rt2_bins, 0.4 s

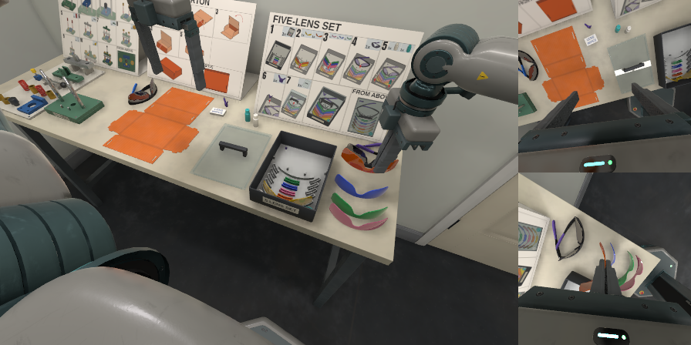R 587 1 92, 1 0 -100, -87 -49 -1, 2. L 487 496 220, 0 0 -100, 0 -100 0, 128. Base. Camera 120 42 525, 54 33 -77, 52 -85 0

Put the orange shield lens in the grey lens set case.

0 78 182 136 128 129 123 255 128 128 128 128 128 128 0 128 128 128
